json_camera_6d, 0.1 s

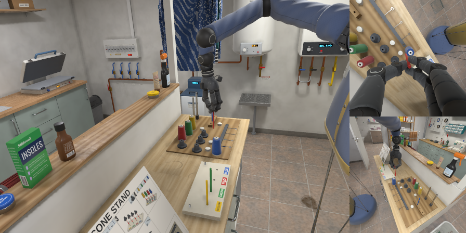R 194 -39 1256, 17 91 37, 48 25 -84, 0, tips 0 -11 176, 15 9 178, -15 3 176. Base. Camera 1600, -7 -92 -39
{"arm": {"position": [0.194, -0.039, 1.256], "rotation": [0.859, -0.325, 0.396, 0.482, 0.249, -0.840], "gripper": 0.000, "thumb": [0.000, -0.011, 0.176], "index": [0.015, 0.009, 0.178], "middle": [-0.015, 0.003, 0.176]}, "base": [0.000, 0.000, 0.000]}

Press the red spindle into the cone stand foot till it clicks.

{"arm": {"position": [0.184, -0.006, 1.196], "rotation": [0.859, -0.320, 0.399, 0.481, 0.237, -0.844], "gripper": 0.000, "thumb": [0.000, -0.006, 0.173], "index": [0.015, 0.003, 0.175], "middle": [-0.015, 0.003, 0.176]}, "base": [0.000, 0.000, 0.000]}
